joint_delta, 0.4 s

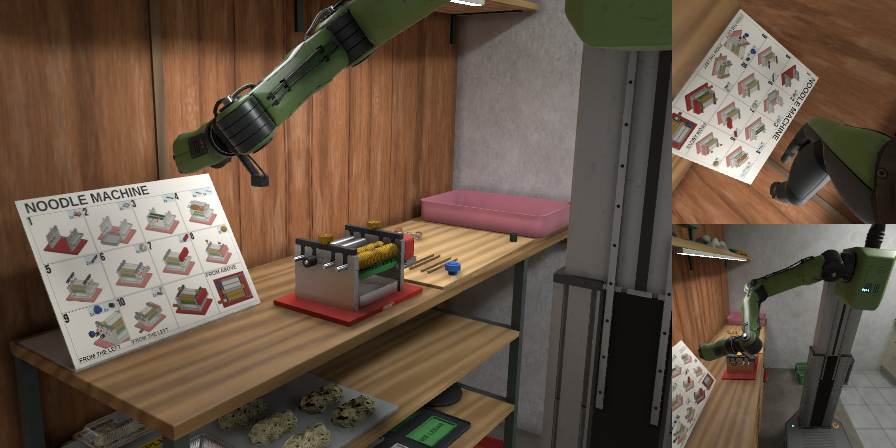R joints -29 67 97 -101 30, 192 -663 321, -79 -58 -22, 62 -76 -22, 18, tips 15 24 124, 15 70 125, 7 44 74, -10 40 66. Torso joints 927. Base. Camera 956 225 469, -77 -61 -22, -62 78 0

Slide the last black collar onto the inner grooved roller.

R500500500499499501t500500500i500500500m500500500r500500500 B454499537
